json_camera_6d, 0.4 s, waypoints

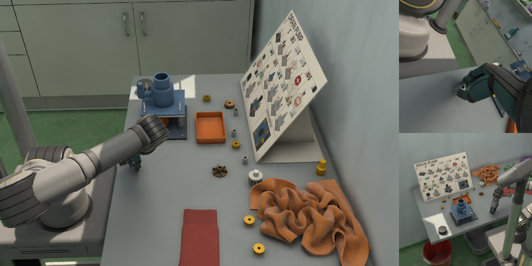R -174 89 1139, 1 77 63, -53 -53 66, 7, tips 12 30 104, 18 51 105, 4 47 104. Base. Camera 809, -1 -77 -63
{"arm": {"position": [-0.174, 0.089, 1.139], "rotation": [-0.849, 0.340, -0.405, -0.529, -0.534, 0.660], "gripper": 0.007, "thumb": [0.012, 0.030, 0.104], "index": [0.018, 0.051, 0.105], "middle": [0.004, 0.047, 0.104]}, "base": [0.000, 0.000, 0.000]}

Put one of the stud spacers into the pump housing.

{"arm": {"position": [-0.174, 0.086, 1.135], "rotation": [-0.849, 0.340, -0.405, -0.529, -0.534, 0.660], "gripper": 0.000, "thumb": [0.015, 0.038, 0.101], "index": [0.017, 0.042, 0.102], "middle": [0.004, 0.047, 0.103]}, "base": [0.000, 0.000, 0.000]}
